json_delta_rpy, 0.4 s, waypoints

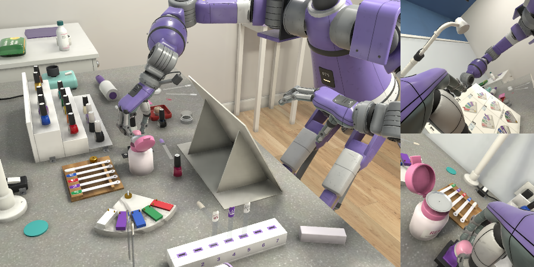R 617 -206 73, 0 0 -100, 100 -4 0, 19, tips 15 30 124, 24 64 125, 6 64 125, -10 43 55. L 385 192 209, 5 -68 -73, -22 70 -68, 96, tips 15 12 123, 21 -106 124, 4 -106 125, -13 -107 122. Base. Camera 1066 690 613, -53 -70 -48, -80 60 1

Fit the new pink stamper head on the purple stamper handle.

{"right": {"position": {"x": 0.1, "y": -0.2, "z": 0.0}, "grip": 0.23, "thumb": {"thumb_x": -0.1, "thumb_y": -2.2, "thumb_z": 0.3}, "index": {"index_x": 0.1, "index_y": 2.0, "index_z": 0.3}, "middle": {"middle_x": 0.0, "middle_y": 2.0, "middle_z": 0.3}, "ring": {"ring_x": 0.0, "ring_y": 0.0, "ring_z": -0.1}}, "left": {"position": {"x": -0.4, "y": 0.4, "z": 0.2}, "rotation": {"roll": 0.0, "pitch": 0.0, "yaw": -0.1}}, "base": {"forward": 0.0, "left": 0.1, "turn_left": 0.0}}
